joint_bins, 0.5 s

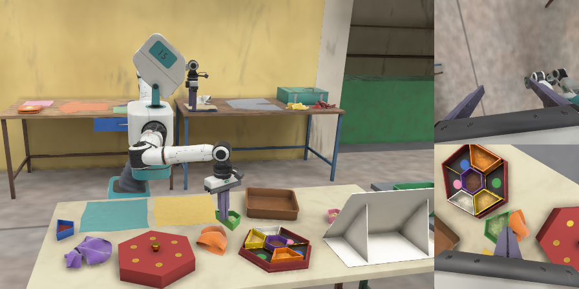R joints 79 107 -70 86 -84 96 49, 267 -656 921, 7 3 -100, -93 -35 -8, 2. L joints 10 122 4 93 123 -102 5, 333 496 1085, 0 0 -100, 0 -100 0, 128. Torso joints 284. Base. Camera -64 -1911 1606, 22 93 -30, 98 -22 4

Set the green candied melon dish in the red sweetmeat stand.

118 101 144 39 111 137 42 2 128 128 128 128 128 128 128 255 128 128 128 128
